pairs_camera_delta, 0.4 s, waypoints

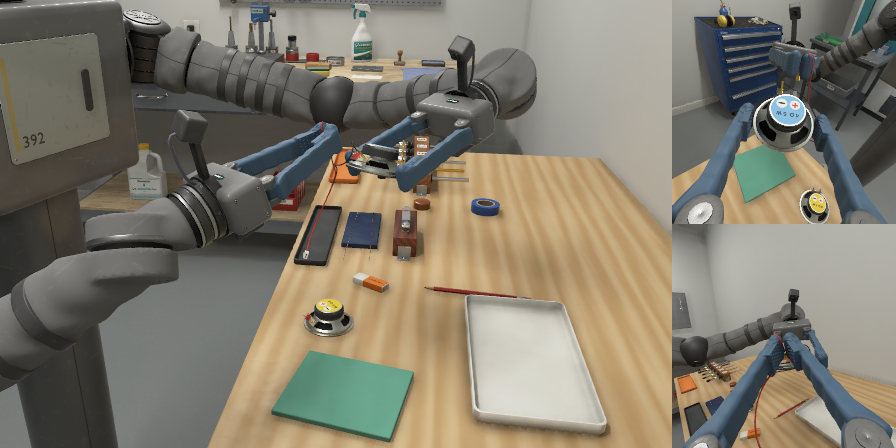R -12 -96 713, 73 -49 47, 64 25 -73, 1. L 56 -69 766, -73 51 -45, -63 -27 73, 75. Camera 516, 1 -92 -39

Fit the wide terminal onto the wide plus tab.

R: position x=+16 y=-4 z=+8 rotation rx=+1.4 ry=+0.2 rz=-1.4 grip=-1 | L: position x=+1 y=+0 z=+0 rotation rx=-0.4 ry=-0.2 rz=-0.2 grip=-10
